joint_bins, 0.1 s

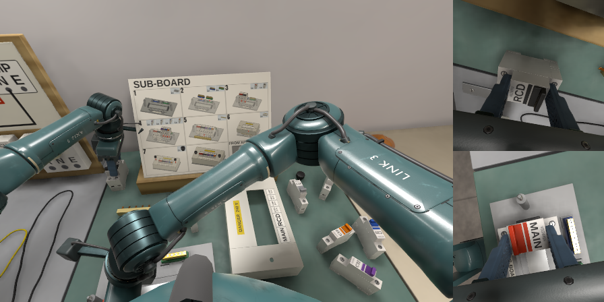R joints 82 -5 -106 108 -114 55 28, 240 178 80, -2 42 -91, 100 4 0, 47. L joints 69 27 -70 57 -122 95 120, 590 279 70, -1 22 -97, -100 -6 0, 47. Torso joints 457. Base. Head -7 43. Camera 110 -12 541, 73 -9 -68, -13 -99 0

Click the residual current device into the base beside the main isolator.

128 128 128 128 128 128 128 86 128 128 128 128 128 128 128 86 128 128 128 128 128 128
